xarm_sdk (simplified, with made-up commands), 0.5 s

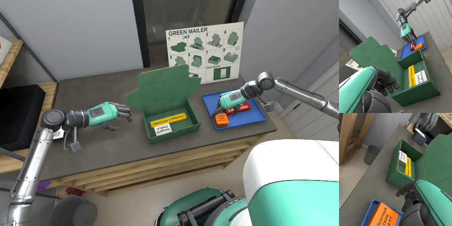R 436 -204 78, 0 0 -100, 28 96 0, 56, tips 15 -1 125, 15 95 125, 6 43 74, -10 40 66, -21 39 60. L 515 231 153, 6 -34 -94, -17 92 -34, 43, tips 15 -18 124, 21 -76 125, 4 -76 125, -12 -76 121, -27 -78 110. Base. Camera 175 176 679, 51 -21 -84, -38 -93 1
right.set_servo_cartesian([435.6, -203.8, 78.0, 179.9, 0.2, 163.6])
right.set_gripper_position(492)
right.move_thumb(15.4, -1.2, 124.8)
right.move_index(15.5, 95.3, 125.2)
right.move_middle(6.2, 43.2, 74.2)
right.move_ring(-9.9, 40.5, 65.6)
right.move_little(-21.4, 39.0, 59.8)
left.set_servo_cartesian([515.1, 231.3, 153.3, -159.8, 0.1, -169.7])
left.set_gripper_position(378)
left.move_thumb(14.9, -18.0, 124.1)
left.move_index(21.3, -75.7, 125.0)
left.move_middle(4.2, -75.6, 125.2)
left.move_ring(-12.2, -75.8, 121.4)
left.move_little(-27.1, -78.4, 109.6)
base.move(0.0, 0.0, 0.0)

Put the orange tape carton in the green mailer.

right.set_servo_cartesian([436.7, -205.3, 46.0, 180.0, 0.2, 163.1])
right.set_gripper_position(454)
right.move_thumb(15.4, 1.8, 123.8)
right.move_index(15.5, 91.7, 125.2)
right.move_middle(6.2, 43.2, 74.3)
right.move_ring(-9.9, 40.5, 65.7)
right.move_little(-21.0, 39.0, 59.0)
left.set_servo_cartesian([515.1, 231.4, 153.4, -159.9, 0.1, -169.7])
left.set_gripper_position(382)
left.move_thumb(14.7, -18.8, 124.2)
left.move_middle(4.1, -76.1, 124.9)
left.move_ring(-12.1, -76.4, 121.5)
left.move_little(-27.2, -77.7, 109.6)
